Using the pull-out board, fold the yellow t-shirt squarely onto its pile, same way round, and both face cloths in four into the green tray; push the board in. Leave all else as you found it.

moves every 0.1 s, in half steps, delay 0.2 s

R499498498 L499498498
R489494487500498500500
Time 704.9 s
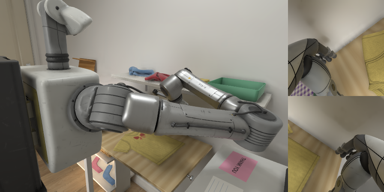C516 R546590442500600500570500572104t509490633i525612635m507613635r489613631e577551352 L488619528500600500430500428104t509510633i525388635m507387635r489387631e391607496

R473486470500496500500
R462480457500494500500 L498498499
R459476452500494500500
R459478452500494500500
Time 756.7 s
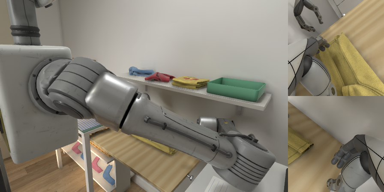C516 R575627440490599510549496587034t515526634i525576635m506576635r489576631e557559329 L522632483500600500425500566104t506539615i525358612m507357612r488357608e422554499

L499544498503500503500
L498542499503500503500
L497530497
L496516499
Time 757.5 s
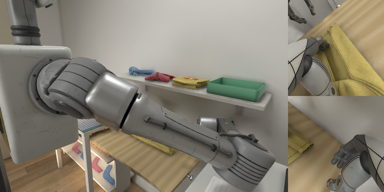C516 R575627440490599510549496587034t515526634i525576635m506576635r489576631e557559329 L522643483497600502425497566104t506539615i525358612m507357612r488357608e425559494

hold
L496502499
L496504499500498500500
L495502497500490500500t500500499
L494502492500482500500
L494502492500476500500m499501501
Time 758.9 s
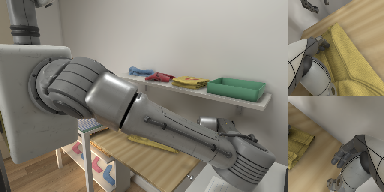C516 R575627440490599510549496587034t515526634i525576635m506576635r489576631e556559329 L521643480497600501408497538104t506539614i525358612m506357612r488357608e419561497

L492502492500478500500
L493504494500484500500
L497502497
hold
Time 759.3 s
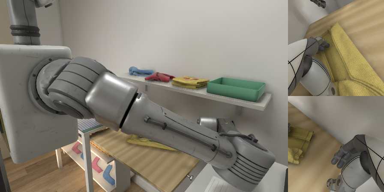C516 R575627440490599510549496587034t515526634i525576635m506576635r489576631e556559329 L521643478497600501403497523104t506539614i525358612m506357612r488357608e415566495

Lm500502502
hold
L496502499500496500500
L495504495500486500500
L494504492500478500500m499501501
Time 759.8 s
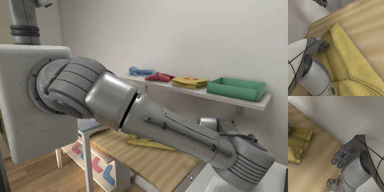C516 R575627440490599510549496587034t515526634i525576635m506576635r489576631e556559329 L521643478497600501402497521104t506540614i525358612m507358612r488357608e414567495

L492502490500476500500
L492502490499476502500
L494504492499474502500
L494504492500474500500
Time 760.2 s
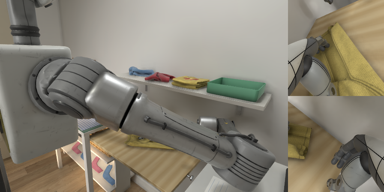C516 R575627440490599510549496587034t515526634i525576635m506576635r489576631e556559329 L520643476497600500400497508104t506540614i525358612m506357612r488357608e412572493

L492504490500474500500
L492502490500474500500
L492502492500474500500
L494502492500474500500
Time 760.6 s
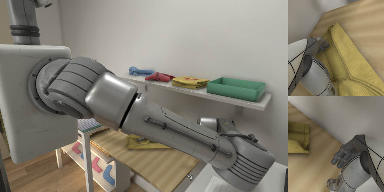C516 R575627440490599510549496587034t515526634i525576635m506576635r489576631e556559329 L520643475497600499401497490104t506540614i525358612m507357612r488357608e410578489

L494504490500476500500e505520483
L494504490500476500500m499502501
L492502490499474502500
L492502490499474502500
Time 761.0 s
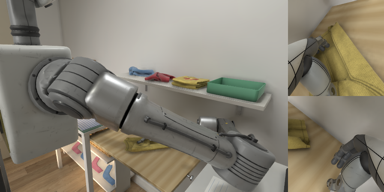C516 R575627440490599510549496587034t515526634i525576635m506576635r489576631e556559329 L519643473497600499404497473104t506540614i525358612m506357612r488357608e409583485

L494504492502474501500
L494504492500474500500
L494502490500474500500
L492502490500474500500
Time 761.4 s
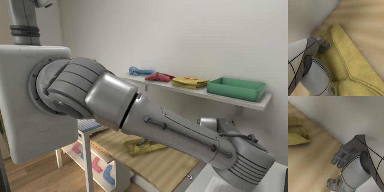C516 R575627440490599510549496587034t515526634i525576635m506576635r489576631e557559329 L518644471497600499410497457104t506540614i525358612m506357612r488357608e410587481

L492504490500476500500m500502501
L494504492499476502500
L494502490499474502500
L494502490500474500500
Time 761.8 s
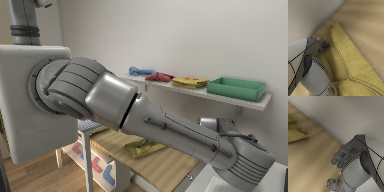C516 R575627440490599510549496587034t515526634i525576635m506576635r489576631e557559329 L518643469498600498419497442104t506540614i525358612m507357612r488357608e411591476

L492504492500474500500m499502502
L493500494502478501500e515506483
L495492495
L497484497
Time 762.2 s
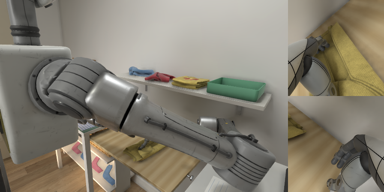C516 R575627440490599510549496587034t515526634i525576635m506576635r489576631e557559329 L517643468498600497430497428104t506539614i525358612m507357612r488357608e413594471

L498478499500498500500
L496476509498502499500m501499499
L489474526497510495500
L485474544496516491500
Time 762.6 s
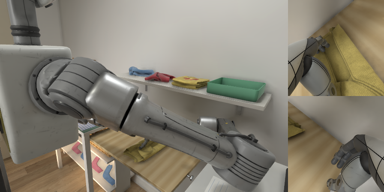C516 R575627440490599510549496587034t515526634i525576635m506576635r489576631e556559329 L517640467498600498433497426104t506539614i525358612m506359614r488357608e414594471

L482474553496520491500m500499499
L482476553494520490500
L482474553494520490500
L483474551495520488500e455468544
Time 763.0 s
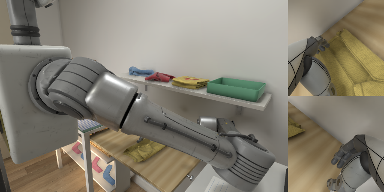C516 R575627440490599510549496587034t515526634i525576635m506576635r489576631e556559329 L515635476502600495424499435104t506539614i525358612m507357612r488357608e407591478

L483472551497520489500
L485478544496516491500
L490488524497510495500
hold
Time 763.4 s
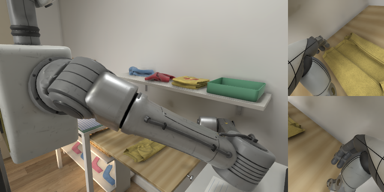C516 R575627440490599510549496587034t515526634i525576635m506576635r489576631e556559329 L512630486509599492416503446104t506539614i525358612m507357612r488357608e398585487

L498498499
hold
Lt500500501i500501501
Lt500496504i500506507m500503503r500501501
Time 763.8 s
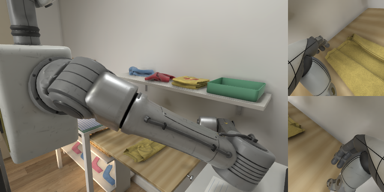C516 R575627440490599510549496587034t515526634i525576635m506576635r489576631e556559329 L511630488510599490414503449104t506539614i525358612m507357612r488357608e396583489

Lt501487511i500519517m500511512r500506507
Lt502479514i500524519m500519517r500512513
Lt502478512i500521514m500520516r500522518
Lt502484507i500514507m500519511r500522515
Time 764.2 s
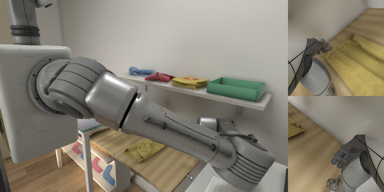C516 R575627440490599510549496587034t515526634i525576635m506576635r489576631e556559329 L511630488510599490414503449104t506531623i525370624m507364620r488361613e396583489

Li500506503m500512506
Lr500508504
hold
R495498505t500502500i500498500m500497500r500497500 L500498500t500497501i500506501m500504500r500506501
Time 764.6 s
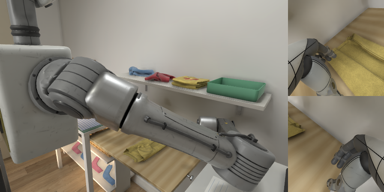C516 R575627440490599510549496587034t515526634i525576635m506576635r489576631e556559329 L511630488509599490414503449104t509511633i525387635m507386635r488384630e396583489

R488498515t500506499i500497499m500498499 L507498506t501494501i500509501m500507500r500508500
R482498528t500499500i500501500m500499500r500499500 L512498509t501491501i500510500m500509500r500510500
R481498532t500499500i500501500r500499500 L513498512t502490500i500509499m500510500r500510500
R479500532t501513497i499493499m500496499 L512498511t502490500i500510500m500510500r500510500
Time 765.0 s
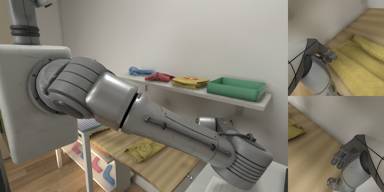C516 R574627442490599510549496587029t515529633i525573635m506574635r489574631e556560330 L512630489510599490414503449095t509505634i525395636m506393635r489393631e396583489

R479500532t503528491i499484496m500492497 L512496509t502490500i500510500m500510500r500510500
R479498532t499496501i500502501m500500501 L512498509t502490500i500510500m500510500r500510500
R479498532t497487504i501507502m500503502r500501500 L514498510t502490500i500510500m500511500r500510500
R479500532 L514498510t502490500i500510500m500511500r500510500
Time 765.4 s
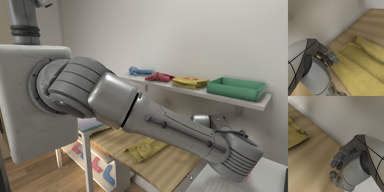C516 R570628449490599510549496587005t518546629i524564633m506569633r489573631e556561336 L515630491509599490414503449069t512492634i525409635m506406635r489406631e399582489

R479500532t499495501 L514498510t502490500i500511500m500511500r500511500
R481498532 L514498510t502491500i500510500m500511500r500511500
R481500532 L512498511t501491500i500505500m500505500r500505500
R480500530 L512498509t500498500i500503500m500505500r500504500
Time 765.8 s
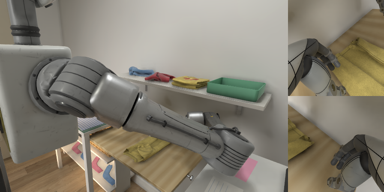C516 R566628456490599510549496587028t515529634i525573635m506573635r489574631e555562342 L519630493509599490414503449042t514479634i525422635m506420635r489420631e402581489

R477498531 L512498509t500497500
R481498532 L514496510t500495499i500504499m500502500
R481500532 L514496510t500501500i500501500
R480500530 L514498510t500501500
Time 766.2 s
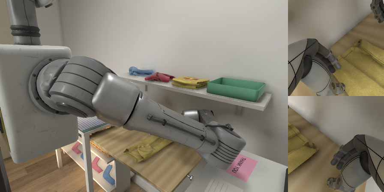C516 R563628463490599510549496587029t515528634i525573635m506573635r489574631e554563349 L522630496509599490414503449031t515474634i525427635m506427635r489426631e405580489

R479498532 L512498509t501489498i500505499m500504499
R482498530 L512498509t500500501i500499500m500501500
R479500532e484510537 L514498510t500501500m500499500
R480500530e484510537 L514498510t499504501
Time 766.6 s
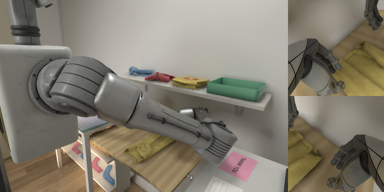C516 R559629470490599510549496587029t515528634i525573635m506573635r489574631e552563356 L525630498509599490414503449021t516467633i525431635m506429635r489426631e408579489

R479500532e484508537 L514498510t500501500
R481498532 L512498509
R479498532 L512496509
R480498530 L512496509
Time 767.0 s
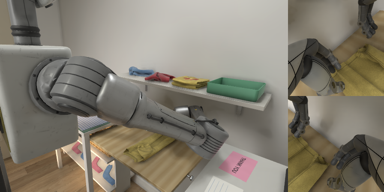C516 R555629476490599510549496587029t515528634i525573635m506573635r489574631e549565362 L528630500509599490414503449028t515471634i525427635m506427635r489426631e412578489

R482500530 L514498510
R485504527 L512502509
R492514516 L507512504e516496496
R497522505 L504522501e512500493
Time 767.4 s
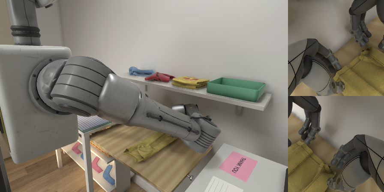C516 R552630483490599510549496587029t515528634i525573635m506573635r489574631e547565369 L531630502510599490414503449028t515471634i525427635m506427635r489426631e415577488

R500524500 L502526501
R500524500500500500500 L502524501
R499520502 L500518500
R498514499 L498514499
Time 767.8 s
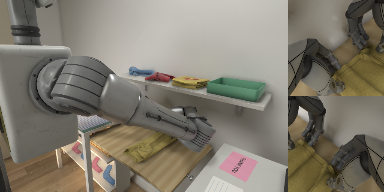C516 R552634485490599510549496587029t515528634i525573635m506573635r489574631e544566372 L532635503509599490414503449028t515471634i525427635m506427635r489426631e417577487

R499510498 L498512499
R499510498 L499510498
hold
hold
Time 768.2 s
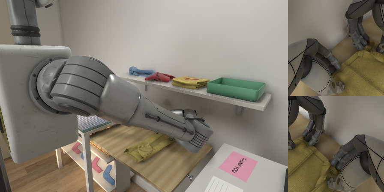C516 R552638485490599510549497587029t515528634i525573635m506573635r489574631e543568373 L533638503510599490414503449028t515471634i525427635m506427635r489426631e418578486

hold
L498504499t500501500
Rt500501500i500499500m500498500r500498500 Lt500500501i500501500m500501500r500502500
R498504499t501505500i500496500m500495500r500495500 Lt501497500i500504500m500504500r500505500
Rm500495500 Lt501496500
Ri500496500m500495500r500495500 Lt501495500i500505500m500504500r500505500
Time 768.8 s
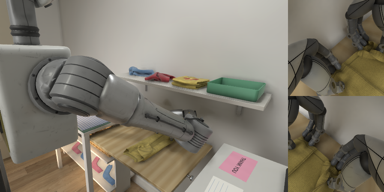C516 R552638485490599510549497587028t515528634i525573635m506572635r489574631e543568373 L533638503510599490414503449028t515471634i525427635m506427635r489427631e418578486

Rt501504500i500496500m500495500r500495500 Li500505500m500504500r500505500
Ri500495500m500495500r500495500 Lt501496500i500505500m500504500r500505500
Rt501504500i500495500m500495500r500495500 Lt501496500i500505500m500504500r500505500
Rt501504500i500495500m500495500r500495500 Lt501496500i500505500m500504500r500505500
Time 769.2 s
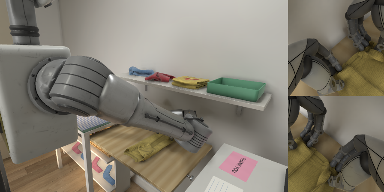C516 R552638485490599510549497587018t516532634i525568635m506566636r489567631e543568373 L533638503510599490414503449019t516467634i525433635m506432635r489433631e418578486

Rt501504500i500495500m500495500r500495500 Lt501496500i500506500m500504501r500505500
Rt501505500i500495500m500495500r500495500 Lt501495500i500506500m500504501r500505500
Rt501505500i500494500m500495500r500495500 L498506499t501495500i500507500m500505500r500505500
Rt501505500i500494500m500495500r500495500 L498506499t501494500i500507499m500506500r500505500
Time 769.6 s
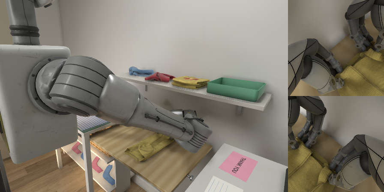C516 R552638485490599510549496587009t516536634i525562636m506560636r489560631e543568373 L533638503510599490414503449010t516464634i525438636m506437635r489440631e418578486

Rt501506500i499493499m500494500r500494500 Lt500497499i499508498m500506499r500505500
R499504498t501507499i499493498 Lt500498499m500506499r500504500
Rt501510497m500497498 Lm500506499
Rt503526490i496486494m499492495 Lm500506500
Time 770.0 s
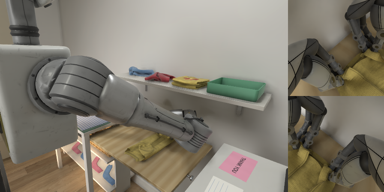C516 R552638485490599510549496587001t516539635i525556636m506555636r489554632e543568374 L533638503510599490414503449003t516463635i526444636m506442636r489446632e418578485

Rt505539481i494479490m499488493 Lt502482494i498509496m500504497
Rt506542478i494476488m499486493 Lt504467486i495517492m499508494
Rt506542478 Lt506456478i493523488m499511492
Rt506541478 Lt506458479i492522489m499512494
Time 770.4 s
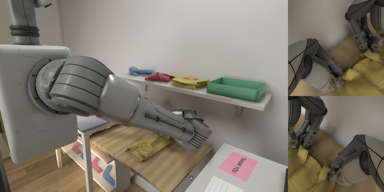C516 R552638485490599510549496587000t517541635i524555636m507554636r489551632e543568373 L533638503510599490414504449001t516464635i525447635m507446636r489448632e418578485

Rt506541478 Lt506459479i492521489
Rt506541478 Lt506458478i492523488
Rt506541478 Lt506458478m496513493
Rt506541478 Lt506458478
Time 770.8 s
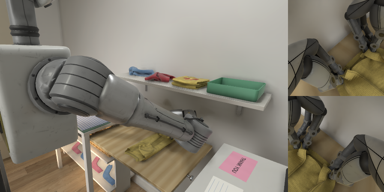C516 R552638485490599510549496587000t517542635i525555636m506554636r489551632e543568373 L533638503510599490414503449000t517460634i526447635m509445635r489448632e418578485

Rt506541478 Lt506458478m499513493
Rt506541478 Lt505460478
R499500496t506541478 L496502499t505460478
R497488495t506541478 L496490499t505460478
R495476495t505540478i493475488m499486492 L495478497t505460479
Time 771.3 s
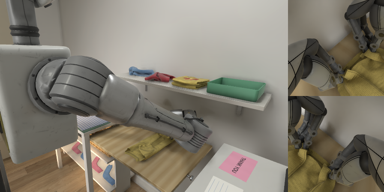C516 R552638485490599510549496587000t517542635i526555636m506554636r489551632e543568373 L533638503510599490414503449000t517458634i526446636m503449633r489450631e418578485

R496466493t505540478 L493466494t505461479
R492462490t506541478 L490462491t505462479i491526487
R490462489t506541478e508494494 L490462491t505463480
R492468492t506541477 L491468494t505463480
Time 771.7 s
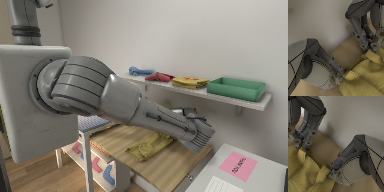C516 R551634484490599510549496587000t517542635i525554636m507553636r489551632e545566372 L532634503510599490414503449000t518456634i527444636m503449633r489450631e417577487

R495482495t506541477 Lt505463480
Rt506541477 L499492498t505463479
Rt506541477 Lt505463479
Rt506541477 Lt505463480
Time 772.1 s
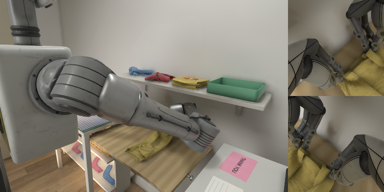C516 R550628483490599510549496587000t517542635i525554636m508554636r489551632e546565370 L531628502510599490414503449000t518456634i527445636m503449633r489450631e415576489

Rt506541477 Lt505463480
Rt506541477 Lt505463480
Rt506541477 Lt505463479
R500498500t506541477 Lt505463479
Rt506541477 Lt505463480
Rt506541477 Lt505463480
Rt506541477 Lt505463480
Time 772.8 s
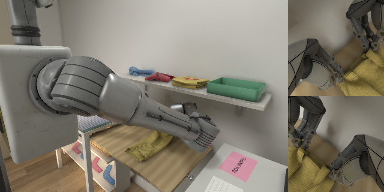C516 R550629483490599510549496587000t517542635i525554636m508554636r489551632e546565370 L531628502510599490414503449000t518456634i527445636m503449633r489450631e415576489

Rt506541477 Lt505463479
Rt506541477e502488507 Lt505463479
Rt506541477e511470513 Lt505463480
R499496498t506541477e516456517 Lt505463480
Rt506541477e514454516 Lt505463480
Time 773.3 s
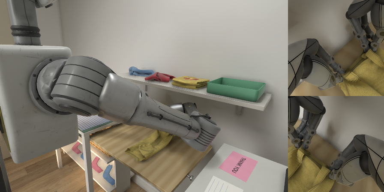C516 R550629483490599510549496587000t517542635i525554636m508554636r489551632e547564370 L531628502510599490414503449000t518456634i527445636m503449633r489450631e415576489

Rt506541477e508462517 Lt505463480
Rt506541477 Lt505463480
Rt506541477 Lt505463479
Rt506541477 Lt505463479
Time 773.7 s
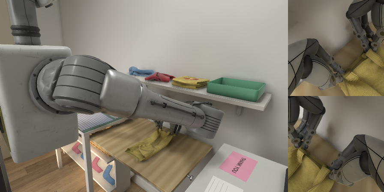C516 R551628483490599510549496587000t517542635i525554636m508554636r489551632e550555372 L531628502510599490414503449000t518456634i527445636m503449633r489450631e415576489

Rt506541477 Lt505463480
Rt506541477 Lt505463480
R493492494502500499500t506541477 L493492494502500499500t505463480
R482478483506500493500t506541477 L484478481506500493500t505463479
R473466470509500490500t506541477 L472466472511500490500t505463479
R466460464511500488500t506541477 L465460466511500488500t505463480
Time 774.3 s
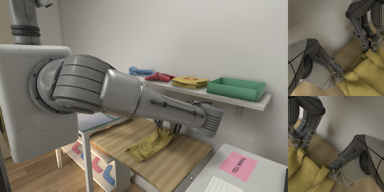C516 R550628483490599510549496587000t517542635i525554636m508554636r489551632e551554372 L531628501510599491414504449000t518456634i527445636m503449633r489450631e414576489

R464460464511500490500t506541477 L464462464511500490500t505463480e460514504
R462462461508500492500t506541478 L462464461508500492500t505463480e462512505
R461466459506500493500t506541478 L462468457506500493500t505463480e465512501
R458468456t506541477 L460468456503500495500t505463480
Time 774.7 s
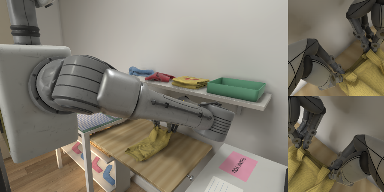C516 R544621477498598518549485586000t517542635i525554636m508554636r489551632e555553363 L525620495517598498415514449000t518456634i527445636m503449633r489450631e406580489

R456472454501500498500t506541477 L458474454502500499500t505463480
R458478454t506541477 L458478454t505463480
R460484455t506541478 L458484454t505463480
R460490456497498503500t506541478 L458490454497500503500t505463479
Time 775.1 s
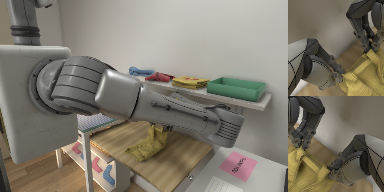C516 R536614468501598521548481586000t517542635i525554636m508553636r489551632e557552356 L517614487521598502416519450000t518456634i527444636m503449633r489450631e398582489

R458496456t506541477 L460496455495500505500t505463479e480504499
R458502454495500503500t506541477 L460502455t505463480
R458508456495500505500t506541477 L460508456497502503500t505463480
R461512459t506541477 L459514458497502505500t505463480
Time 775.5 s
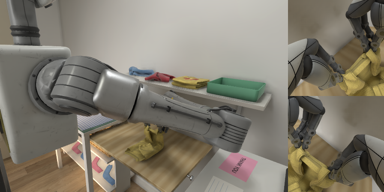C516 R528612459500598520548482586000t517542635i525554636m508554636r489551632e558552351 L508612478520598500416517449000t518456634i527444636m503449633r489450631e393584488

R462518461497500503500t506541478 L462518461497500505500t505463479
R466524462495500503500t506541478 L468522465497500503500t505463479
R471526468495500503500t506541477 L471526468497500503500t505463480
R475528471t506541477 L473528470497500503500t505463480
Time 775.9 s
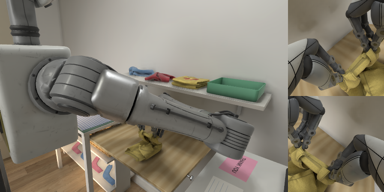C516 R520615450498598518548486586000t517542635i525554636m508554636r489551632e558555347 L500615469517598498415514449000t518456634i527444636m503449633r489450631e388588486

R474528473497500503500t506541477 L475528471497500503500t505463480e483514487
R476528473t506541477 L478528474t505463479e484512490
R479528476498500501500t506541477 L479528478498500501500t505463479
R482526481t506541477 L482528481498500501500t505463480
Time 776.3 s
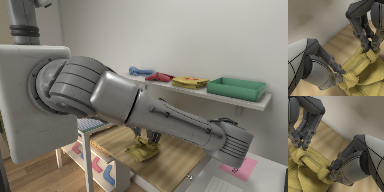C516 R514621444496599515549489587000t517542635i525554636m508554636r489551632e556559345 L495621463515599496415511449000t518456634i527444636m503449633r489450631e383592482

R484528483498500501500t506541477 L484528483498500501500t505463480
R485528486t506541477 L488528484t505463480
R489526487499500502500t506541477 L489526487498500501500t505463479
R489526487t506541477 L489526487t505463479
